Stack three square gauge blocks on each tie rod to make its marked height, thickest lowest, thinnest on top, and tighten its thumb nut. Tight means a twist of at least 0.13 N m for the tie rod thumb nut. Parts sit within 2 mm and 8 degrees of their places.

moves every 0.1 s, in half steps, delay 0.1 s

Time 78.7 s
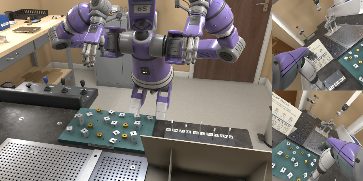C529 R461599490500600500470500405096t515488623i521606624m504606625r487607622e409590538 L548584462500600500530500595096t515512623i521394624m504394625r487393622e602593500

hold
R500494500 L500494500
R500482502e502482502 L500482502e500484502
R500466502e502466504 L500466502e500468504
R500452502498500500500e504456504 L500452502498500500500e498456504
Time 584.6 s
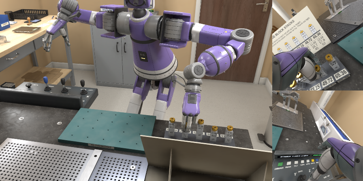C529 R400607556500600500427500432096t515488623i521606624m504606625r487607622e399584643 L551656449500600499517501599020t513471625i524438626m507435626r490460559e617590514

hold
hold
Lt505487497m499507497r500499498
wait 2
L500500502502502500500t502494499i499503500m500503499
L500500502502506500500t500500499i500501500m501500500r500501501
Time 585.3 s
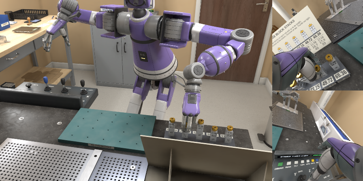C529 R400607556500600500427500432096t515488623i521606624m504606625r487607622e399584643 L551656449500600500517500598020t514471624i525438625m506435625r490458556e617590514

L502500502500506500500t500501500i500499500m500499500
L502498502500506500500t500502500i500499499m500499500
L500494500t500502500i500498499m500498500
L500488500500502500500t500503500i500498500m500498500
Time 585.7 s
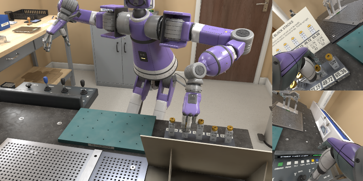C529 R400607556500600500427500432096t515488623i521606624m504606625r487607622e399584643 L551656449500600500522500598024t513473624i525435626m507433626r490459557e618590515

L500484500500504500500t500503500i500496500m500496500
L498484500500512500500i500496500m500498500r500500502
L498490500500534500500t501501500i499496500r500501505
L500498500500558500500i499498500r500501506
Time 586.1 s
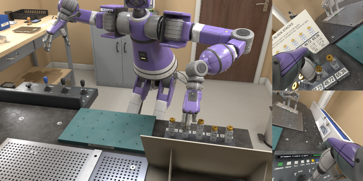C529 R400607556500600500427500432096t515488623i521606624m504606625r487607622e399584643 L550653449500600500530500595030t513476624i525431625m507430626r490459558e619591517

L502500500500570500500r500501506
L500500500500574500500r500500504
L500500500500576500500t501501500r500500503
L500498498498572502500
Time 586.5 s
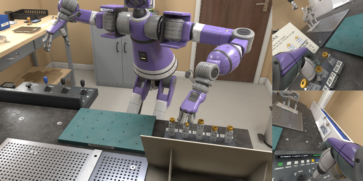C529 R400607556500600500427500432096t515488623i521606624m504606625r487607622e399584643 L551653450501600500574499567031t514476624i524430625m507430626r490460565e619590517

L498498500498552502500
L498498500500524500500
L500500500
hold
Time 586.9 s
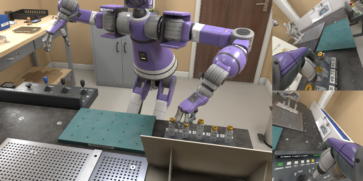C529 R400607556500600500427500432096t515488623i521606624m504606625r487607622e399584643 L550652449500600500591500542032t515477624i524430625m507430626r490460566e617589514

L500500500500500500500
hold
L500500500
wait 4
L502502502
hold
hold
hold
Lt500496500i500505500m499506499
hold
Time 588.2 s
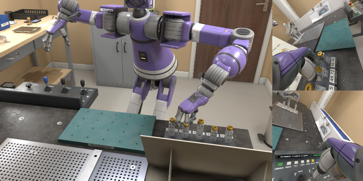C529 R400607556500600500427500432096t515488623i521606624m504606625r487607622e399584643 L551653449500600500591500542032t515477624i524430625m507430626r490460566e618589515

L500500500500498500500t500496500i500505500m500506500
L500500498500496500500t500496500i500505500m500505500
L500498498500496500500i500505500m500504500
L498500500500492500500t500497500i500505500m500501500
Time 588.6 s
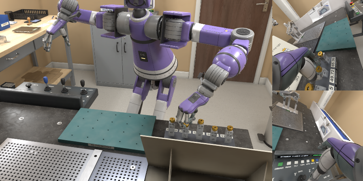C529 R400607556500600500427500432096t515488623i521606624m504606625r487607622e399584643 L551653449500600500590500544020t515471624i524437626m506437626r490460566e618589515

L500500500500474500500t500496500i500506500
L500500500500456500500i499500500
L500500500500440500500t501494498i499504498m500504498r500500499
L500500500500428500500t502487496i498507497m500508497r500500497
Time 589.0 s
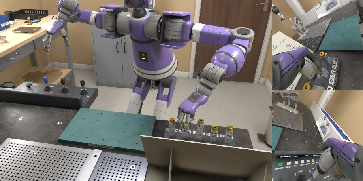C529 R400607556500600500427500432096t515488623i521606624m504606625r487607622e399584643 L551653449500600500576500564016t514469624i524439626m506437626r490460566e619589518

L500500500500424500500t503482494i498512496m499510496e498504500
L500500498500420500500r500500497
L500498498500414500500m499510496r500500497
L500498498500406500500
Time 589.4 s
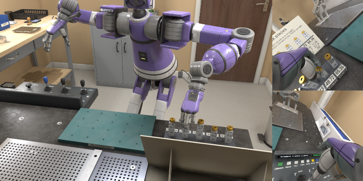C529 R400607556500600500427500432096t515488623i521606624m504606625r487607622e399584642 L550653449500600501528499596013t514468624i524440625m506439625r490460562e617590514

L500498498500398500500m500508497r500500497
L500498500500396498500t502482494r500499497e439482417
L500498500498416498500
L500498500500458498500
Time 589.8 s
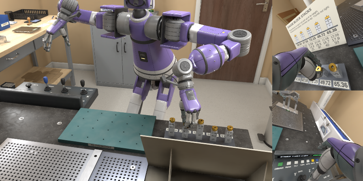C529 R400607556500600500427500432096t515488623i521606624m504606625r487607622e399584643 L550652449500600500456500590013t515468624i524441625m506440625r490459559e606587500

Lt503482494r500499498
L502498500500498500500t503484495i498509497m500507497
Lt503487496i498508498m500506498r500499498
Lt502484495i498509497m500506497r500499499
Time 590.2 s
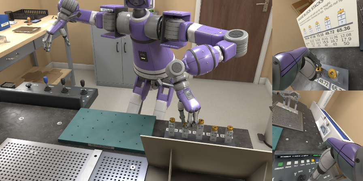C529 R400607556500600500427500432096t515488623i521606624m504606625r487607622e399584643 L550652449500600499446500584013t515468624i524441625m506440625r490458557e605587498

Lt502482494i498510496m500507497
Lt502487496i499508497m500505498
Li499507497
Lt501493498i499504499m500503499
Lt500499500i499500500m500501500
Lt500501500i499499500m500499500
Lt500501500i500499500m500498500
Lt500501500i500498500m500498500
Lt500502500i500497500m500497500
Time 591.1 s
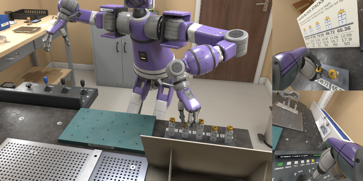C529 R400607556500600500427500432096t515488623i521606624m504606625r487607622e399584643 L551652449500600500446500584018t515471624i524439626m506438625r490457556e605587498

Lt500508500i500490500m500492500r500501503
Lm500492500r500501505
Lt500505500r500501505
Lt500501500m500497500r500501506
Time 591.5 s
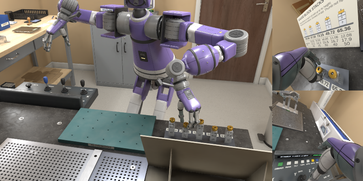C529 R400607556500600500427500432096t515488623i521606624m504606625r487607622e399584643 L551652449500600500446500584034t515478625i524429626m506430626r490458560e605587499

Lr500501505
Lr500501504
hold
hold
Lr500500501
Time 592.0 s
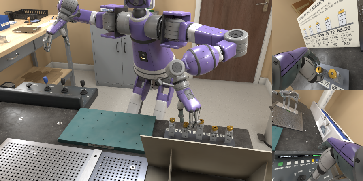C529 R400607556500600500427500432096t515488623i521606624m504606625r487607622e399584643 L551652449500600500446500584034t515478625i524429626m506429626r490460565e605587499

L500500500502504500500
L500500500502514500500
L500500500500532500500
L500500502500554500500
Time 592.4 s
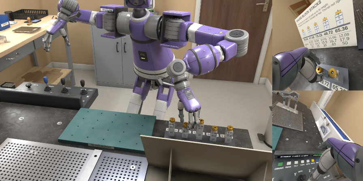C529 R400607556500600500427500432096t515488623i521606624m504606625r487607622e399584643 L550652449500600500456500590034t515478625i524429626m506429626r490460566e607587501

L502500502500576500500
L502500500500586502500
L502500500498584502500
L502500500498570502500
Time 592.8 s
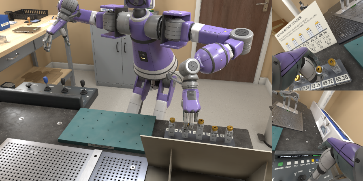C529 R400607556500600500427500432096t515488623i521606624m504606625r487607622e399584643 L551652449501600500515500599034t515478625i524429626m506429626r490460566e617589514

L502504500498540502500e511508524
L500508500500514502500
L500514500500504500500
L500514500
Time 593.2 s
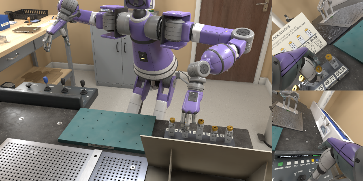C529 R400607556500600500427500432096t515488623i521606624m504606625r487607622e399584642 L551654449500600500534500594034t515478625i524429626m506429626r490460566e618590516

L500512500
L500508500
hold
hold
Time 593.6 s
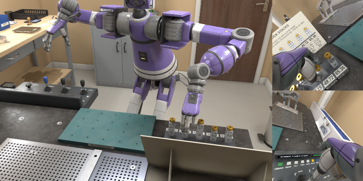C529 R400607556500600500427500432096t515488623i521606624m504606625r487607622e399584642 L551656449500600500533500594034t515478625i524429626m506429626r490460566e618590516

hold
hold
hold
L498498500
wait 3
L502502500t500494500i500507500m500506500
hold
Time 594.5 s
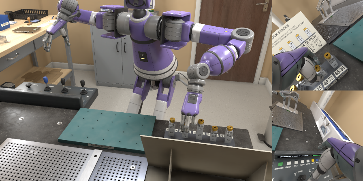C529 R400607556500600500427500432096t515488623i521606624m504606625r487607622e399584642 L551656449500600500533500594032t515477625i524430626m506430626r490460566e618590516

L502502500i500507500
Lt500495500i500507500m500506500
Lt500495500i500502500m500506500
Lt500499499i499503499m500501499
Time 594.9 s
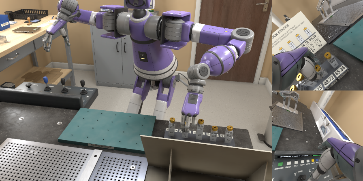C529 R400607556500600500427500432096t515488623i521606624m504606625r487607622e399584642 L551656449500600500533500594021t515472625i524436626m506436626r490460566e618590516

Lt500495498i499505498m500502498r500500499
Lt501491497i499508497m500504497r500500497
L500500500500494500500t501488497m500506498
L500500500500488500500r500500497
L500500500500484500500r500500497
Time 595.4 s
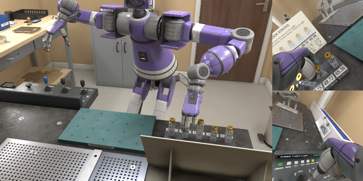C529 R400607556500600500427500432096t515488623i521606624m504606625r487607622e399584642 L551656449500600500530500595020t515471624i524437625m507436625r490460564e618590515

L500500500500482500500
L500500500500484500500r500500497
L500500500500486500500
L500498500500492500500r500499497
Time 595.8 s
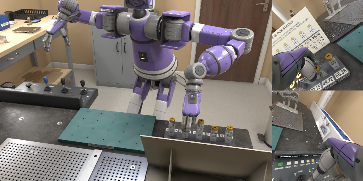C529 R400607556500600500427500432096t515488623i521606624m504606625r487607622e399584642 L551656449500600500518500598020t515471624i524437625m507436625r490460560e617590514

hold
hold
Lt502489497r500499498
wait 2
L500500500500496500500
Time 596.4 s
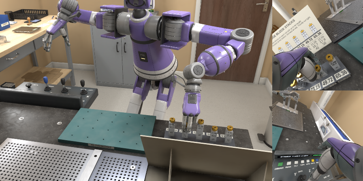C529 R400607556500600500427500432096t515488623i521606624m504606625r487607622e399584642 L551656449500600500516500599020t515471624i524437625m507436625r490458556e617590514

L500500500500494500500
L498500502500496500500
hold
L500500500
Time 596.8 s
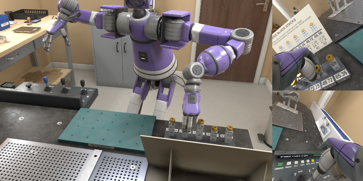C529 R400607556500600500427500432096t515488623i521606624m504606625r487607622e399584642 L551656449500600500513500599020t515471624i524437625m507436625r490458556e617590513

hold
Lt501492498i499505499m499504498r500499500
Lt500497500i500502500m500501500
Lt500501500i500499500m500499500r500501500
Lt500501500i500499500m500499500r500501500
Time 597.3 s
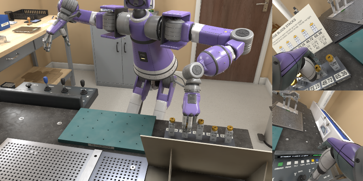C529 R400607556500600500427500432096t515488623i521606624m504606625r487607622e399584642 L551656449500600500513500599021t515472624i525436626m506436625r490457556e617590513

Lt500502500i500498500m500498500
Lt500502500i500498500m500497500
Lt500503500i500497500m500497500
Lt500502500i500496500m500497500r500501502
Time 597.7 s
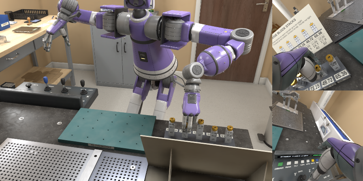C529 R400607556500600500427500432096t515488623i521606624m504606625r487607622e399584642 L551656449500600500513500599027t515475624i525434626m507432625r490458556e617590513

Lr500501505
Li499498500r500502506
Lr500501506
Lr500500505
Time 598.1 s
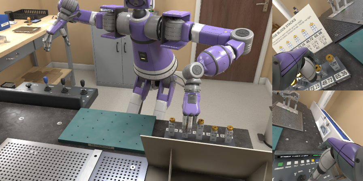C529 R400607556500600500427500432096t515488623i521606624m504606625r487607622e399584642 L551656449500600500513500599030t515476624i524430626m507431625r490460562e617590513

L500498500
L500492500
L500486500r500500501
L500482500500496500500
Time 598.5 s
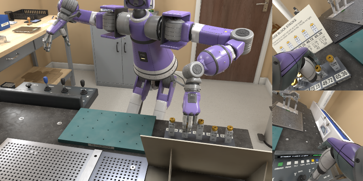C529 R400607556500600500427500432096t515488623i521606624m504606625r487607622e399584642 L551654449500600500513500599030t515476624i524430626m507431625r490460566e617590513

L500482500500490500500
L500490500500472500500
L498498500500452500500
L498500500502436500500
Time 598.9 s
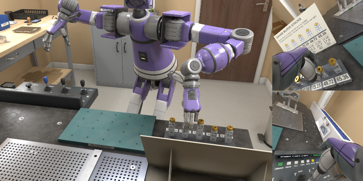C529 R400607556500600500427500432096t515488623i521606624m504606625r487607622e399584642 L551652449500600500492500600030t515476624i524430626m507431625r490460566e615589510

L498500500502428500500e456484438
L498500500500434498500
L500498498498446498500
L500502500500468498500
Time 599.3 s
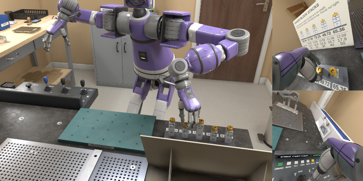C529 R400608556500600500427500432096t515488623i521606624m504606625r487607622e399584643 L550652449500600499447500585030t515476624i524430626m507431625r490460566e606586499

L500500500
hold
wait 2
Lt500495500i500506500m500505500
L500502500500502500500
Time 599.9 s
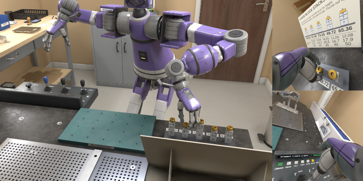C529 R400607556500600500427500432096t515488623i521606624m504606625r487607622e399584643 L551652449500600500443501582030t515476624i524430626m507431625r490460566e604586498

L500502500500504500500t500495500i500507500m500506500
L500500500500506500500t500496500i500507500m500506500
L500500500500506500500t500496500i500507500m500506500
L500500500500512500500t500501500i500507500m500506500
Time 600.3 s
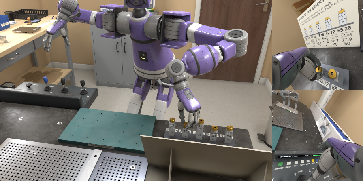C529 R400607556500600500427500432096t515488623i521606624m504606625r487607622e399584643 L551652449500600500446501584017t515471625i524439626m507438626r490460566e605587499

L498502500502542502500t500498499i500503499m500501499
L498502500502574502500t501491498i499505498m500503498r500500499
L500500502500588500500t501484496i498507497m499506497r500500497
L500500502498588500500t502481494i498509496m499508496
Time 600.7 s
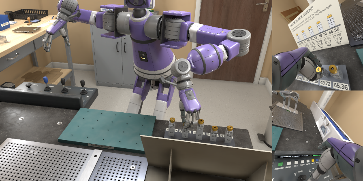C529 R400607556500600500427500432096t515488623i521606624m504606625r487607622e399584643 L550652449500600501482499598014t515470624i524441626m507440625r490460565e614588508

L500500502500590502500i498510496r500500497e535512560
L500502502500590502500t501484495r500500497
L500500500500586502500
L500500500500582502500r500500497
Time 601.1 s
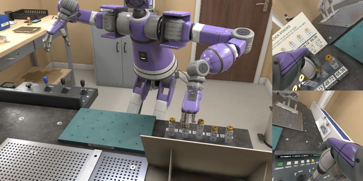C529 R400607556500600500427500432096t515488623i521606624m504606625r487607622e399584643 L550653449501600501547499588013t516468624i524440626m506440625r490460561e619590517

L500500500500578502500
L500500500498578500500t500484495r500499497
L500500500498562500500
L500498500500532502500
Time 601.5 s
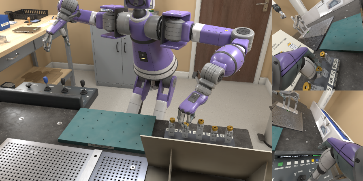C529 R400607556500600500427500432096t515488623i521606624m504606625r487607622e399584643 L551653449501600500588500548013t516468624i524440626m506441625r490459558e617589515

L500498500500510502500t499484495m500507498r500499498
L500498500500502500500
hold
hold
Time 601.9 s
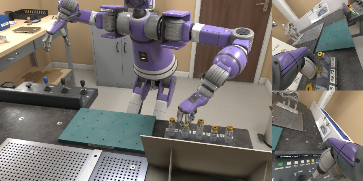C529 R400607556500600500427500432096t515488623i521606624m504606625r487607622e399584643 L550652449500600500592500540013t516468624i524440626m506441625r490458556e617589514

Lt499487496i498509497m500506497r500499500
L500500500500498500500t499495499i499503499m500502499
L500500500500494500500t500501500i500499500m500499500r500501500
L500498500500488500500t500501500r500501500
L500500500500464500500t500501500i500498500m500498500
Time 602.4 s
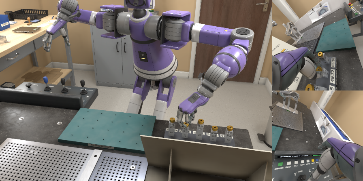C529 R400607556500600500427500432096t515488623i521606624m504606625r487607622e399584643 L550652449500600500590500543016t516470625i524439626m505440625r490458556e617589515

L500500500500438500500t500502500i500498500m500498500
L500500502500426500500t500505500i500494500m500494500r500500501
L498500502500424500500t500506500i500492500m500494500r500501505
L498500498500422500500t499503500i500495500r500501506
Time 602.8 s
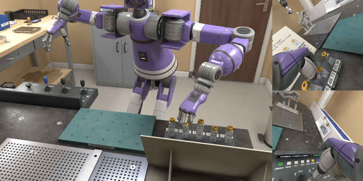C529 R400607556500600500427500432096t515488623i521606624m504606625r487607622e399584643 L551653449500600501562499579023t516473625i524435626m506435625r490458556e619589518

L497500497500416500500t499500500m501498500r500501506
L500498498498410500500i500501500r500501505
L500498498498408498500
L500500498500408498500r500500503
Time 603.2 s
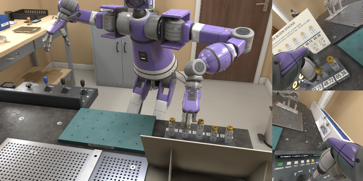C529 R400607556500600500427500432096t515488623i521606624m504606625r487607622e399584642 L550652449500600500503500600028t515475625i524432626m506432625r490460564e615589510

L498500498502406500500e440496423
L500500500502418498500
L500498500499454496500
L500502502
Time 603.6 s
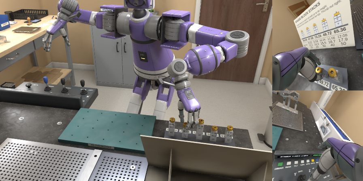C529 R400607556500600500427500432096t515488623i521606624m504606625r487607622e399584642 L550652449500600499444500583027t515475625i524432626m507432625r490460566e604588498

hold
hold
hold
L500502500t500498500i500503500m500502500
L500502500500502500500t500494500i500507500m500505500
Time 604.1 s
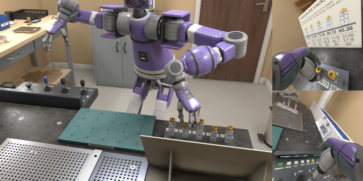C529 R400607556500600500427500432096t515488623i521606624m504606625r487607622e399584642 L550652449500600500442501581027t515475625i524432626m506432625r490460566e604588497

L502502500500504502500m500505500
L502500500500506500500t500495500i499507500m500505500
L500500500500506500500t500499500i499507500m500506500
L500502500500512500500i500507500
